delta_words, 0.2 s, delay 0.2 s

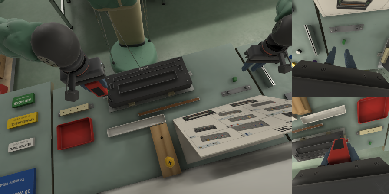R -205 436 203, 0 100 0, -97 0 -25, 42. L 391 562 321, 0 100 0, -100 0 7, 28. Camera 665, -8 94 34, 100 8 0

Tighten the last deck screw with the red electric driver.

R down 9 tipaway 0 close 10 L right 0
